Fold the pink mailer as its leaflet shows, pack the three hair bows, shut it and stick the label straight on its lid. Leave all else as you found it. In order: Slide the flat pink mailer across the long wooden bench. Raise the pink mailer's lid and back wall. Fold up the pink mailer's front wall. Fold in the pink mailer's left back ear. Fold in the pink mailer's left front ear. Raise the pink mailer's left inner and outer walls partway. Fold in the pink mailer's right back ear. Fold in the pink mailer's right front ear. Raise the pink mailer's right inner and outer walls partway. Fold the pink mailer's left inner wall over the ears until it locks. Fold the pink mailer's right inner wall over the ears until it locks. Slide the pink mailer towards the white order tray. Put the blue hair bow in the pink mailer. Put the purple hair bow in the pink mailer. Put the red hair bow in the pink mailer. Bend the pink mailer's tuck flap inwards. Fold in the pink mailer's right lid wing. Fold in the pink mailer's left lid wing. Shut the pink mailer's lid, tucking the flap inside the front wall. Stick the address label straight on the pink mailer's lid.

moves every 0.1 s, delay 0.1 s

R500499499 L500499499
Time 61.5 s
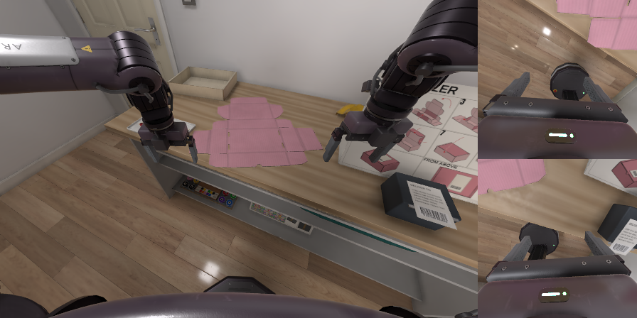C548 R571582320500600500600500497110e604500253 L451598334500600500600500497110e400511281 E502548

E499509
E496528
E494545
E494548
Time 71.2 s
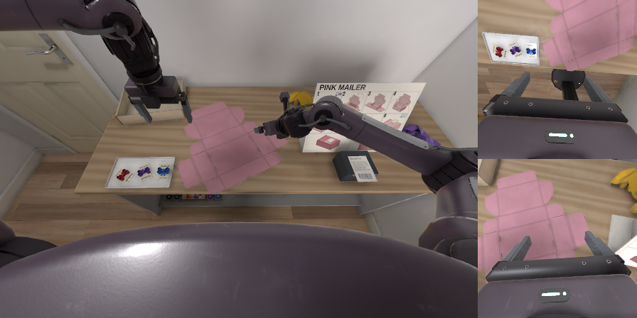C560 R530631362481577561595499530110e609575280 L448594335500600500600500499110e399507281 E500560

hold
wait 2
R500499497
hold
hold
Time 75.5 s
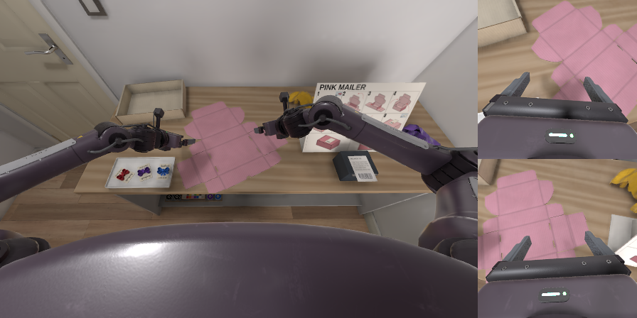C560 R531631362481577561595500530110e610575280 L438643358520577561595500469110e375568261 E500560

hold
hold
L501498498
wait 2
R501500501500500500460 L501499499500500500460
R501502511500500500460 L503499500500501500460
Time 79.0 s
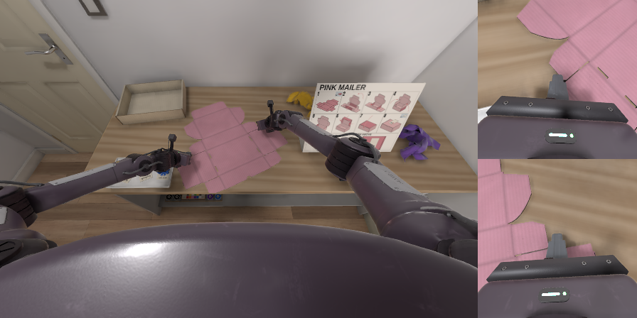C560 R531675405479576561595500532000e568588298 L438675357520576562595500469000e382582265 E500560

hold
hold
R501501491 L504501494
R501500484e519501495 L508500490
R505499479 L509500487
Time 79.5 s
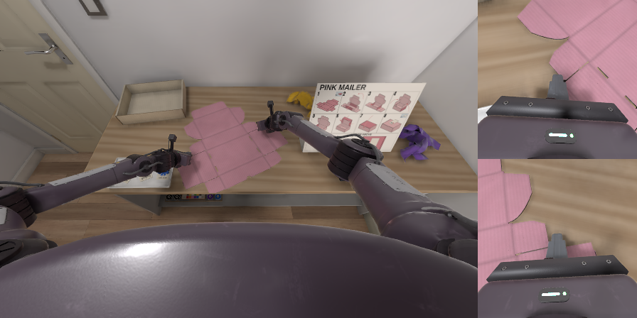C560 R531675403479576561595500532000e570588297 L439675356520576562595500470000e382582264 E500560

R508499476 L506500488499500500500
R511500473 L504500490
R512501471 L503500491
R513502469 L504500491
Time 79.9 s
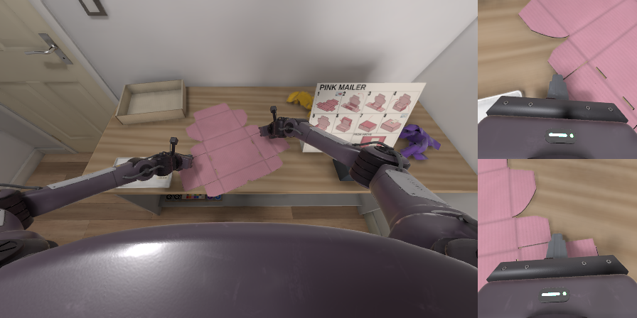C560 R534675392479576561595500532000e586590290 L440675352519576562595500470000e381581262 E500560

R514502466 L504500491
R515502463e528497481 L505500490
R515502461e528495480 L506500489
R515502460e526496479 L506500489
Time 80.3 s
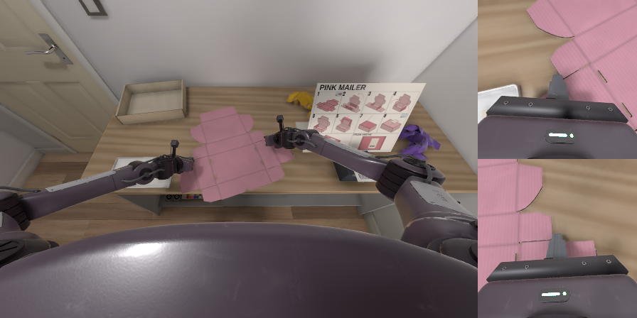C560 R540675377479576561595501532000e599589281 L442675349520576562595500470000e380581261 E500560

R514502459e525495478 L506500489
R514502460e522494479 L506500490
R513502460e520493479 L506500490
R512502461e518493480 L507500491
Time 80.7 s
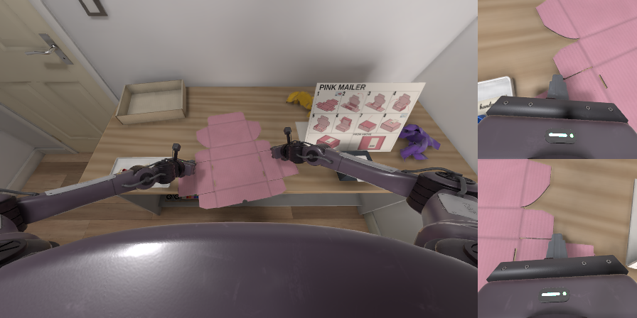C560 R545675361479576561595501532000e610585271 L445675345520576562595500470000e380581260 E500560

R511502463e516493481 L507500491
R510502466e514493483 L507500491
R509502469e511493485 L506500492
R507502473e509494488 L506500493
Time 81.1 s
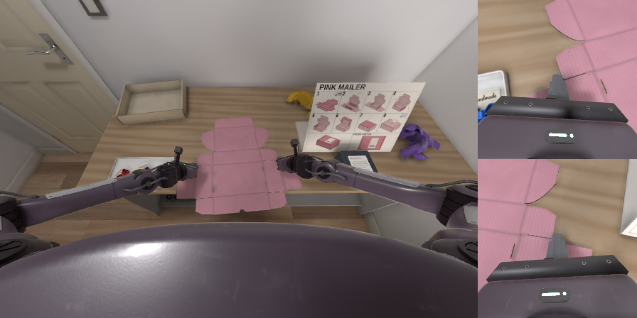C560 R549675348479576561595501532000e615583265 L447675342519576562595500470000e379582260 E500560

R505502477 L505500494
R503502486
R502502494
hold
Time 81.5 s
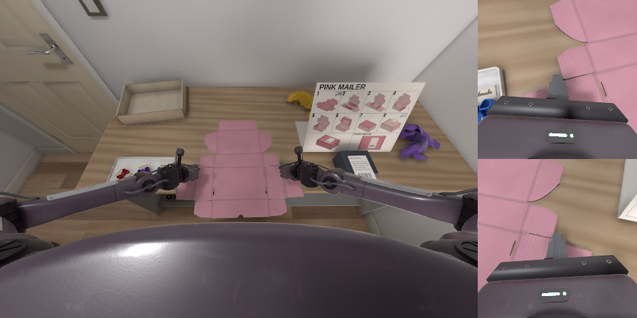C560 R551675341479576561595501532000e619580260 L449675340519576561595500470000e379582260 E500560

hold
R499489496500499499540 L501492499
R495479493499497499540 L501483500
R482480486499492499540 L500476506500501497500
R470490475498486499540 L499474511499503494500
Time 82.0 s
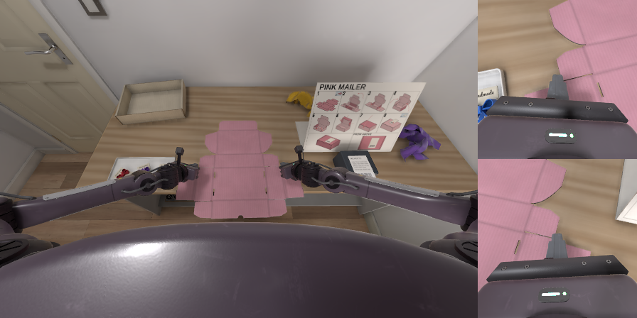C560 R550670340478577560594500534000e620578259 L449672340520577561595500470000e378580259 E500560

R465496471498484498540 L500479515497504491500
R464499471498484498532 L501485519497504489500
R464500470498483498500 L501488520497505489500
R464500469498483499500e493505510 L501487520497505489500
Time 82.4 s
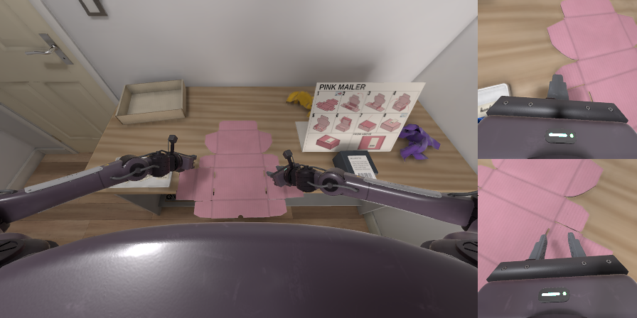C560 R533668327466580550582499557053e619579260 L449662348534575557592485464000e377576260 E500560

R465500469497483499500 L501487519497505489500
R466501470497484498500 L501487519497505489500
R471506474498486498500 L500487518497505489500
R477512480499489499500 L500486519498505489500
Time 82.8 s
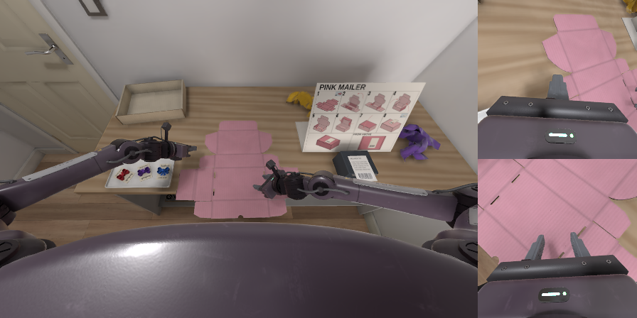C560 R518669314457582538565500576053e615583265 L450657357551570550585467459000e378576264 E500560

R488516488499494500500 L501487519497505489500
R496516496501498500500 L501487519497505489500
R500510498507499501500 L501487519497505489500e511501519
R501503498513500501500 L501487519497505489500e514502521
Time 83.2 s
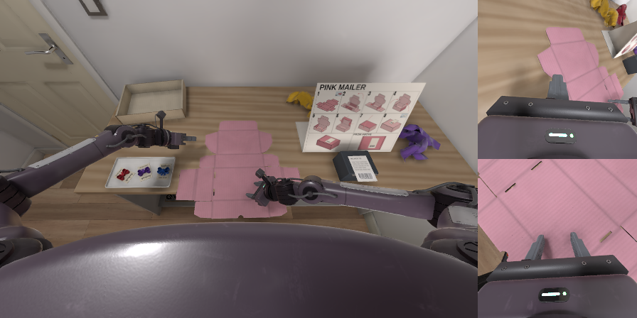C560 R513675310454582535559498581053e613587265 L450652365566562542575452454000e382577270 E500560

R502503497515501500500 L501486519498504489500e515502523
R502503498515501499500 L502485519497504489500e518501525
R502503498515500499500 L506483522497505489500
R502504498515500500500 L512482524498504490500
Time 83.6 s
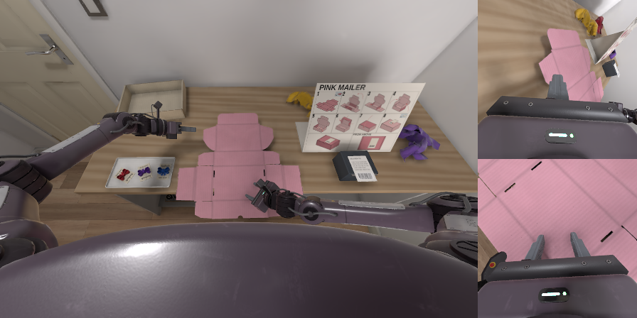C560 R513675310454571553559480578053e613590260 L450646375579551534562438452000e390578281 E500560

R502504499515500500500 L518482524498503493500
R502504499515501499500 L523482521499502496500
R502504499515501499500e487517497 L525484518
R502504500515501500500e487516498 L524487515
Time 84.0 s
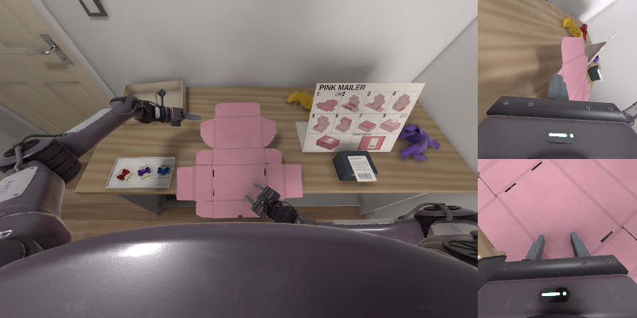C560 R512675309454556569559462571053e608597257 L458638385585544530553431451000e400576292 E500560

R502504500515501500500 L519490511
R502504501514501500500 L514492508
R502504501508501499500 L507496503
hold
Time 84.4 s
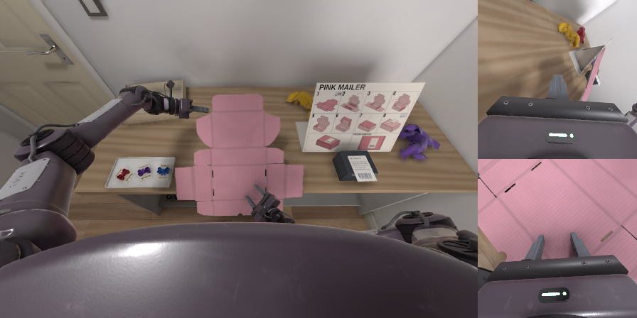C560 R513674309453539580560447561053e603603255 L466634390585544530553431451000e404575295 E500560

hold
hold
hold
L510499500
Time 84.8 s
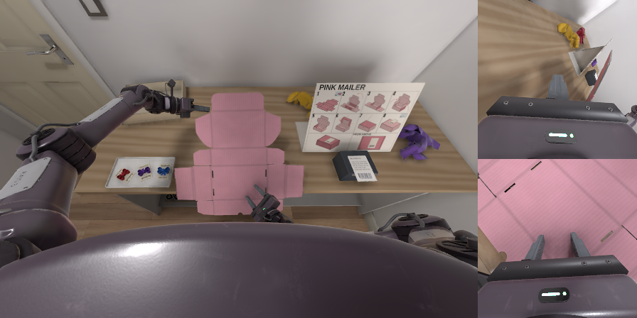C560 R513674309454539580560447560053e603603255 L466634390585544530553431451000e404575295 E500560

L520499500
L523499500
R502504502498500500500 L520498499
R502504502493500499500 L512488495499500500500
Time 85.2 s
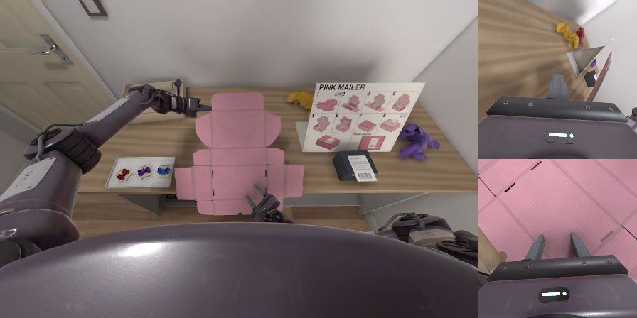C560 R512674309453539579560448561053e604602255 L475633390585544530553431451000e406577296 E500560

R502504503487501499500 L504478491498500501500
R502504502484501499500 L499476489498500501500
R502504502484500498500 L499480488498501500500
R502504502484500498500 L501486488498501500500
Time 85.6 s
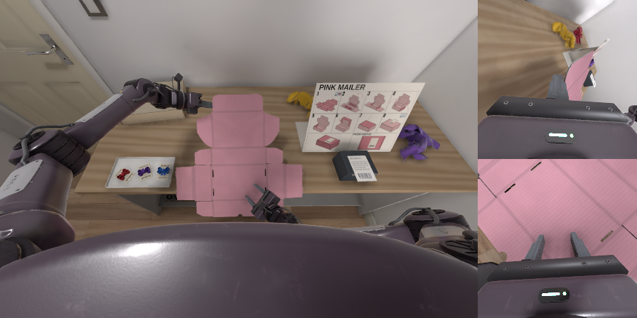C560 R513674309454555570559461570053e609596258 L475624386584546528554430453000e400575293 E500560

R502504502484500499500 L502489488498500500500
R502504502483500500500 L501493487497500500500e491496494
R501504502483500500500 L501497487
R501505502484500499500e503488513 L501500487498501501500
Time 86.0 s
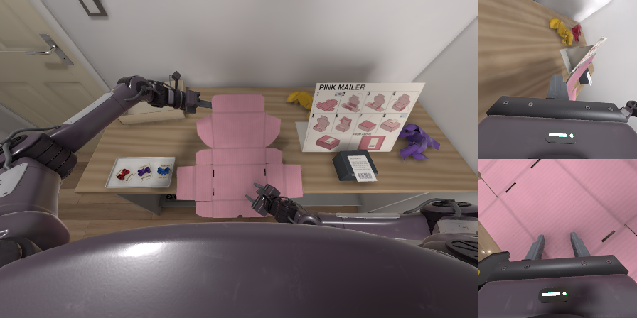C560 R512674310454570555559478577053e612590261 L476621381584547527554429455000e396574290 E500560

R502506501484500499500e501490514 L502501486497501501500
R502505501483500500500 L502501484
R502505500484500500500 L502500481498500500500
R502505500490500500500 L501494477497500501500
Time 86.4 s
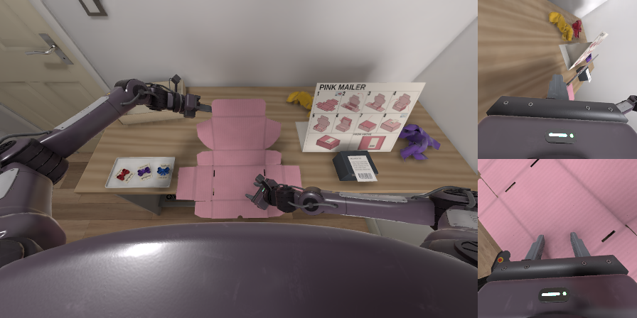C560 R513674310455581538560496580053e613586265 L476622374584549525555428458000e392574285 E500560

R502505499 L501486471497500501500
L502482461496500501500
L503481454495501501500
L503484451495501501500e480489475
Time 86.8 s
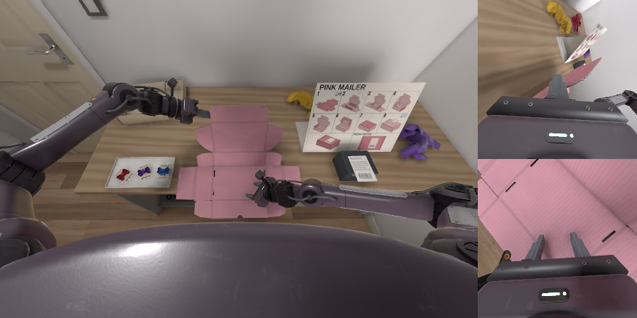C560 R513674310455581536560497580053e613586266 L476616361583551523556427462000e386573278 E500560

L503488449495501501500e480487473
L503493448495500502500
L503497448496500502500
L503501448497501501500
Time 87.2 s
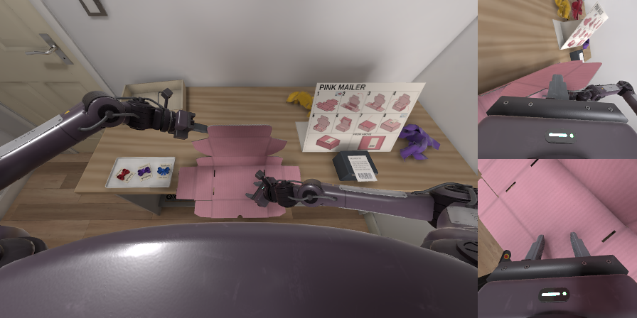C560 R513674310455581536559497580052e613586266 L477612335581555519558426468000e375566263 E500560

R502505499498500500500 L502506448498501500500
L502511449
L502514452
L502513461
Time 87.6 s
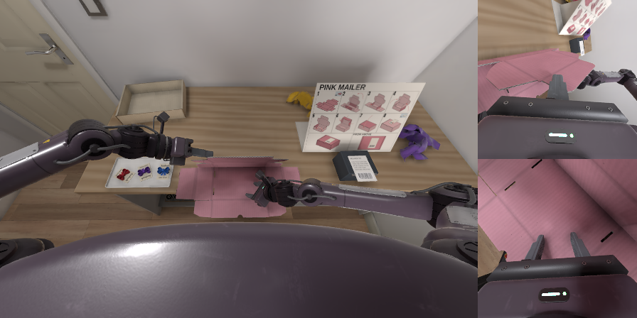C560 R513675310455582536559498581053e613586266 L478615316581556517558425468000e370561252 E500560

L502511472
L501506485
hold
L501500499
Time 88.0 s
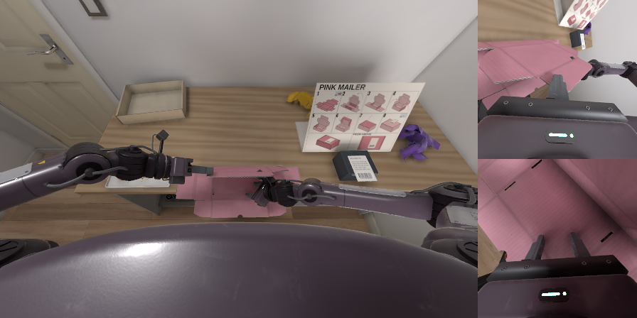C560 R513675311454582535559498581053e613586266 L478619306581556517558425468000e369556246 E500560

L501499501
L500494512
L500489526
L499486539
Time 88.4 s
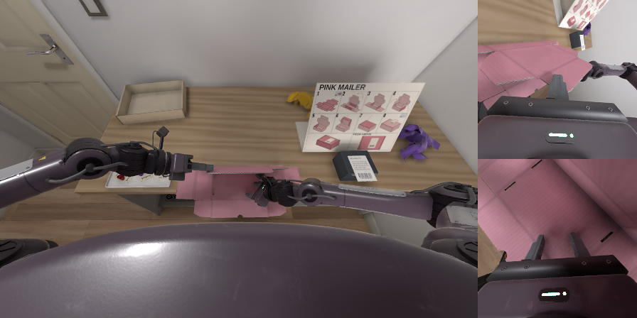C560 R513675311454582535559498581053e613586267 L478617312581556517558425468000e369559249 E500560

L499485546
L499488550501500500500e512517533
L499492552502500500500e514514534
L499497552503500499500
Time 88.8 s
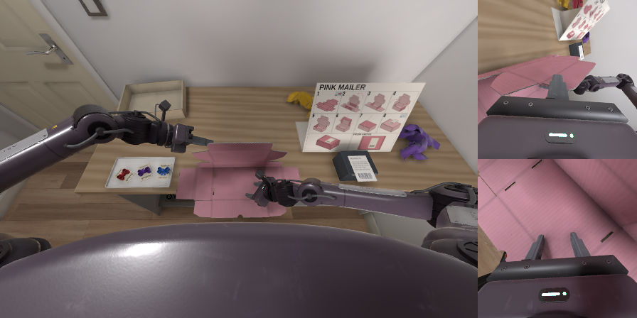C560 R513675310454582535559498581053e613586266 L477612331582555517558425468000e373565258 E500560

L499502551504500498500
L498507551505500499500
L495511549506499499500
L485513541505499499500
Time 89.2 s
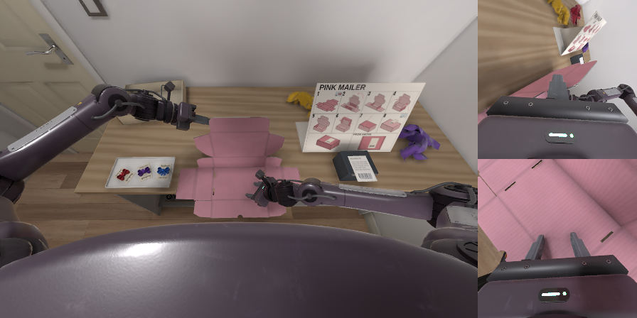C560 R513675310454582535559499581053e613586266 L476614354583552520556426463000e381571272 E500560

R502501499499500499500 L476514528504499499500
R501495503497500497500 L474514502504496501500
R499488509495499495500 L477514475503493504500
R496489520494498491500 L485514458503491505500e474490458
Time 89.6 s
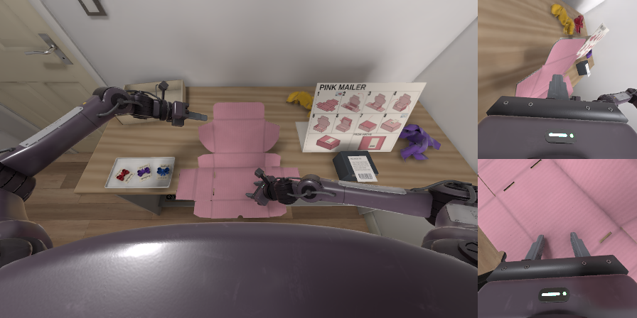C560 R512672312457585531558500581053e611585268 L466621359581552528559429462000e380572269 E500560

R494497528492497487500 L494514451503490506500
R494502533490498486500 L499515450503489506500
R495504531491498487500 L501515452503489505500
R498508518494498491500 L501515451503490505500
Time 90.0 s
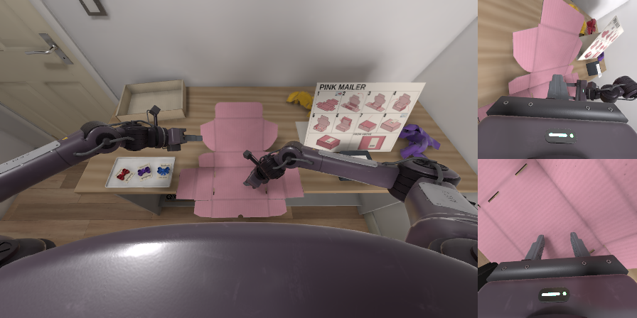C560 R510673326473595518555500583053e596587285 L464628338570557543571436469000e371564252 E500560

R500511506497499496500e484500511 L501514450503490506500
R502513500 L501514449503490506500
R502511499 L502516450503490505500
R503512498 L504521454503492505500
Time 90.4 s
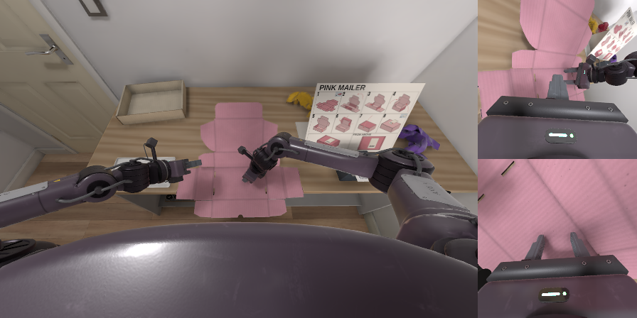C560 R509676329476596516555500584052e592588289 L464635317557560555580444478000e368556243 E500560

L507525458502493504500
R502512498 L511530462501495502500
L513533464501497501500
L515535465
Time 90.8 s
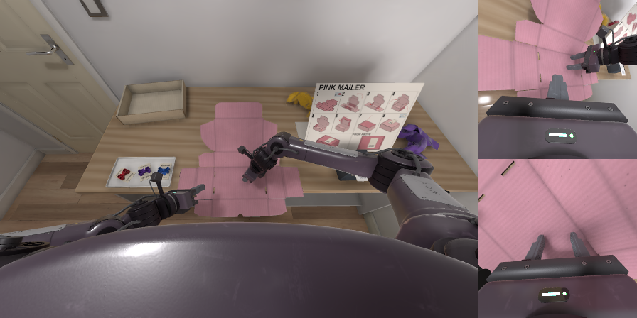C560 R509676329476596515555500584052e592588289 L468648299550561561584448483000e370566241 E500560

L517536467
L518537468e515539497
L518538468
L518537468
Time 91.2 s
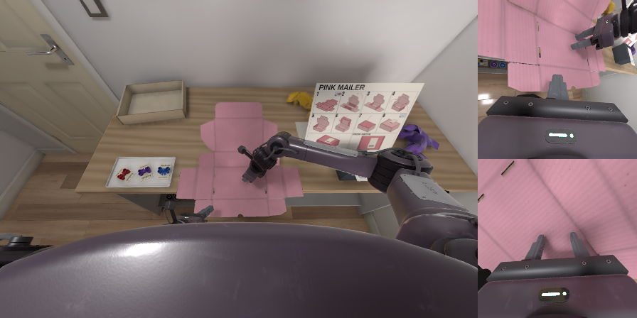C560 R509676329477596515555500584052e592588290 L474663286550561561584448483000e374579240 E500560

L517538470
L516543481
L515545493
L511539500
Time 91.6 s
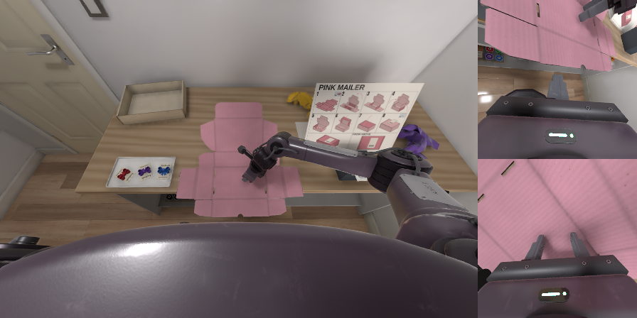C560 R509676329476596515555500584052e591588290 L482684276550561561584448483000e387598236 E500560

L507528504
L504515503
hold
hold
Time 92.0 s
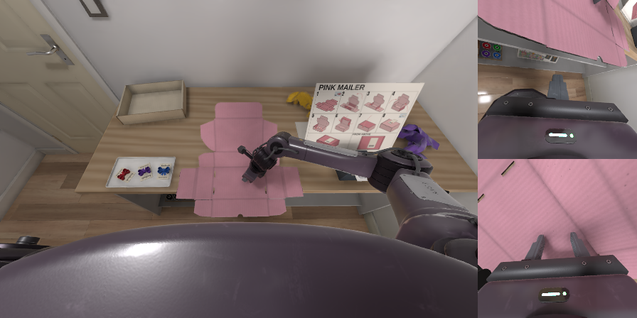C560 R509676329476596515555500584052e591588290 L484692276550561561584448483000e391603235 E500560

hold
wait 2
L500500502
hold
hold
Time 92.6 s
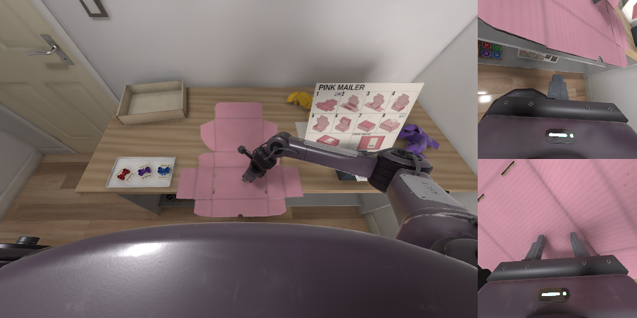C560 R509676329476596515555500584052e591588290 L484692277550561561584448483000e391603235 E500560

L500500501
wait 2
L502499511e500501508
L504497522
L505490522500501500500
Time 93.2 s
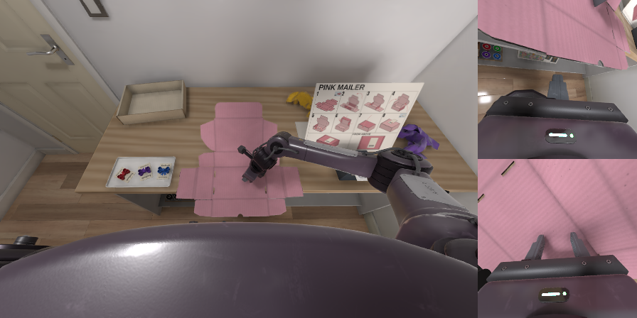C560 R509676329476596515555500584052e591588290 L485691282550561561584448483000e391603238 E500560

L504483516
L502475506
L501469499
L500467500499500500500
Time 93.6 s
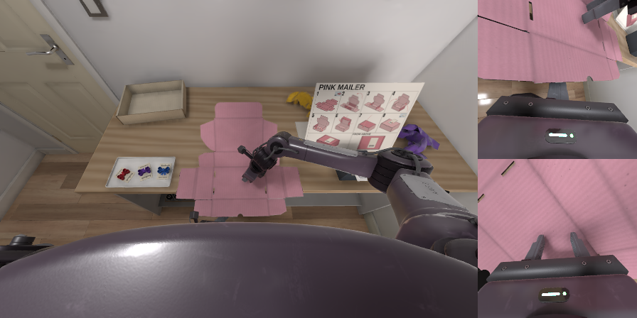C560 R509676329476596515555500584052e591588290 L486683285551561561584448483000e388600240 E500560

L500466506499501500500
L500468513498502500500
L500472519496504501500
L500478525494506501500e488479521
